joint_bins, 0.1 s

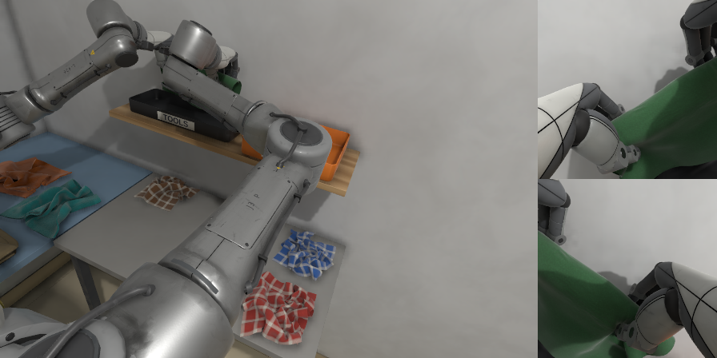R joints 93 27 -68 82 34 -75 78, 814 68 469, 44 7 -90, 90 2 44, 2, tips 16 36 133, 25 58 135, 7 52 135, -12 54 130. L joints 65 43 -28 97 34 -78 42, 812 222 470, 43 -7 -90, -90 6 -43, 6, tips 16 -35 134, 26 -62 136, 6 -52 136, -11 -52 132. Torso joints 761. Base. Camera 62 -352 752, 78 25 -57, 38 -91 13

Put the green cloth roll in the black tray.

128 128 128 127 128 129 128 1 128 128 128 128 128 128 128 128 128 128 128 128 128 128 128 127 128 129 128 1 128 128 128 128 128 128 128 128 128 128 128 128 128 128 128 128
